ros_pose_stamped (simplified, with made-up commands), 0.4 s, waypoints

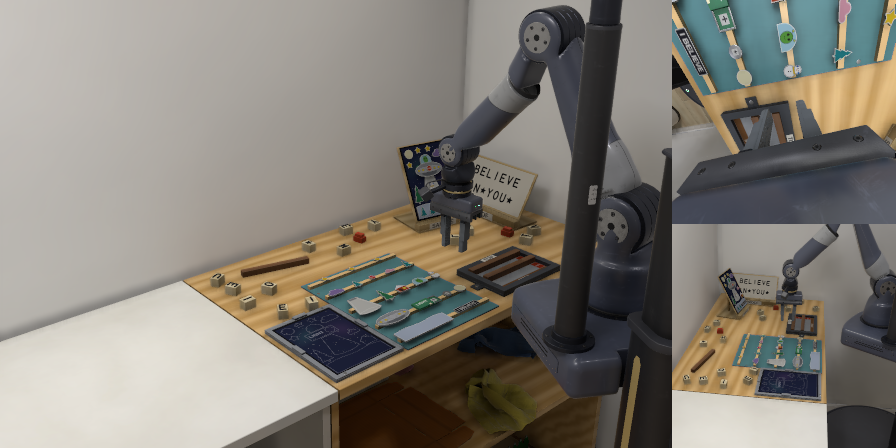R 396 219 89, 0 0 -100, 81 58 0, 37. Base. Camera -1191 746 844, 91 -15 -39, -17 -99 -1
pose: {position: {x: 0.3964, y: 0.2186, z: 0.0886}, orientation: {x: 0.456, y: 0.890, z: 0.001, w: 0.001}}
gripper: {position: 0.0368}
base: {forward: 0.0000, left: 0.0000, turn_left: 0.000}

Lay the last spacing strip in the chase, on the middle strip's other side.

pose: {position: {x: 0.3965, y: 0.2188, z: 0.0886}, orientation: {x: 0.456, y: 0.890, z: 0.001, w: 0.001}}
base: {forward: -0.0042, left: 0.0155, turn_left: 0.027}
